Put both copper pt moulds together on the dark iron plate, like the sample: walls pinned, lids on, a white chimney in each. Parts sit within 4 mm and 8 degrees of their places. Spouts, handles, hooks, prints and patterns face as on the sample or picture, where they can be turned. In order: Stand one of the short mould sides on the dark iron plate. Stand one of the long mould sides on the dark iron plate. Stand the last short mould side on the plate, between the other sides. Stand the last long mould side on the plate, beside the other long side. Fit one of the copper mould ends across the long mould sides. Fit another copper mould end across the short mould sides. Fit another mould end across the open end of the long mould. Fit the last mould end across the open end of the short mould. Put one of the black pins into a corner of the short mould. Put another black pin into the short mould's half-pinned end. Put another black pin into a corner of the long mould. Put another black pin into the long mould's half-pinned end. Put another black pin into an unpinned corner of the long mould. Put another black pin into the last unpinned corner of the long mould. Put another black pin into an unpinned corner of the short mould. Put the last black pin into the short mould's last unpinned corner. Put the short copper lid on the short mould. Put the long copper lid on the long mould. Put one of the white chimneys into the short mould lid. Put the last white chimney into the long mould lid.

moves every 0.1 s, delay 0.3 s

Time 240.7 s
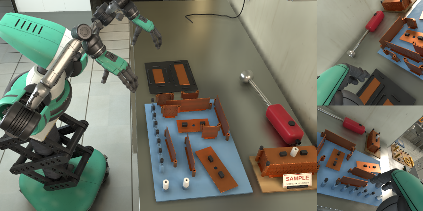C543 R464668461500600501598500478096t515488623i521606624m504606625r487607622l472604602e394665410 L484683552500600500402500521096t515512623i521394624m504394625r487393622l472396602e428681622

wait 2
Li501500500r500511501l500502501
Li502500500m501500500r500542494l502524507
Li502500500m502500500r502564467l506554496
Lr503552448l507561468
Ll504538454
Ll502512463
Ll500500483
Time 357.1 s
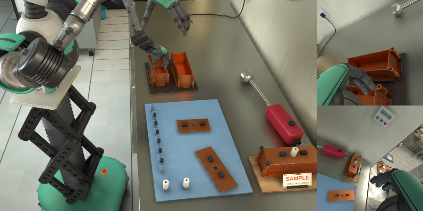C543 R502603445500600500598500482096t515488623i521606624m504606625r487607622l472604602e430604399 L500711539501600500421501438036t515479625i524428625m506427626r490460565l478461560e455643603

L494503435499517500500e526505455
L494503435499517500500e522505455
L494503437499517500500e518505455
L494504440499517500500e514504456
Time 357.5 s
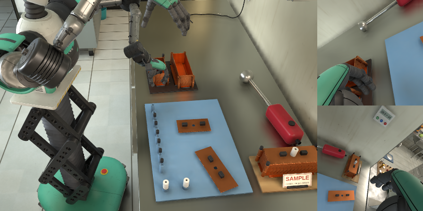C543 R502603445500600500598500482096t515488623i521606624m504606625r487607622l472604602e430604399 L498712512500600500408500460036t515479625i524428625m506427626r490460566l478461560e468645585

L495505449499514500500e510503462
L497506461499511500500
L498508477499506500500
L499508490500503499500
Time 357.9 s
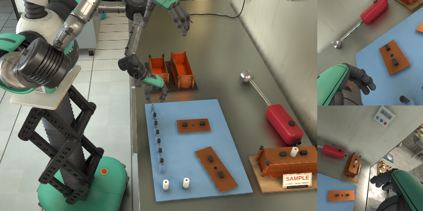C543 R502603445500600500598500482096t515488623i521606624m504606625r487607622l472604602e430604399 L495714487500600500402500482036t515479625i524428625m506427626r490460566l478461560e474647566

L500505498
hold
hold
hold
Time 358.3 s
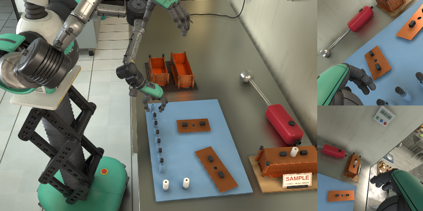C543 R502603445500600500598500482096t515488623i521606624m504606625r487607622l472604602e430604399 L495717480501600500401501489036t515479625i524428625m506427626r490460566l478461560e475649561

L499504500499500501500t500497500i500502500m501504500
L499508500t500494500i500505500m501506500
L500512500
L500513500t500495500i500505500m500506499
L500512500t500495500i500505500m500506500
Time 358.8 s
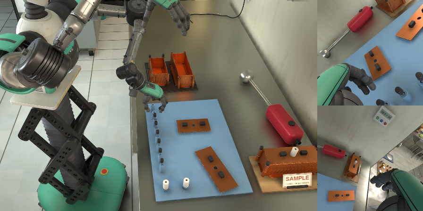C543 R502603445500600500598500482096t515488623i521606624m504606625r487607622l472604602e430604399 L494718480500600499401500489033t515478625i524429625m506429626r490460566l478461560e475650561

L500508500t500495500i500505500m500506500
L500504500t500496500i500505500m500505500
Lt500495500i500505500m500506500
Lt500495500i500505500m500506500
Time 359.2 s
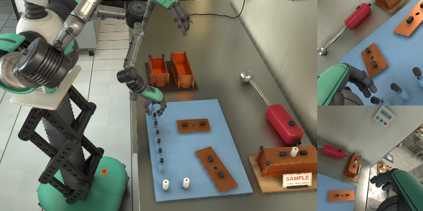C543 R502603445500600500598500482096t515488623i521606624m504606625r487607622l472604602e430604399 L495723480500600499401499489020t515471625i524436625m507437626r490460566l478461560e474652561

Lt500495500i500505500m500506500
Lt500495500i500505500m500501499
Lt500500499
Lt500494498i499502499m499505498r500500499l501500499
